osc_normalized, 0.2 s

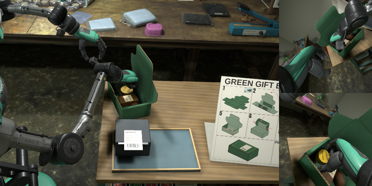R 595 109 850, 13 7 -99, 89 43 15, 43, tips 16 6 125, 15 84 125, 6 43 74, -10 41 65, -22 40 58. L 476 215 970, 13 -3 -99, -96 25 -13, 40, tips 15 -19 124, 21 -74 125, 4 -74 125, -12 -74 121, -28 -76 109. Base. Camera 288 -811 1639, 28 72 -64, 94 -32 6

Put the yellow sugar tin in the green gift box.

[-0.014, 0.001, 0.169, 0.000, 0.000, 0.000, 0.15, -0.001, 0.020, -0.002, 0.000, 0.000, 0.000, 0.000, 0.000, 0.000, 0.000, -0.004, 0.008, 0.006, -0.004, 0.009, 0.000, 0.000, 0.000, 0.000, 0.000, 0.000, 0.15, 0.000, 0.000, 0.000, 0.000, 0.000, 0.000, 0.000, 0.000, 0.000, 0.000, 0.000, 0.000, 0.000, 0.000, 0.000, 0.000, 0.000, 0.000]
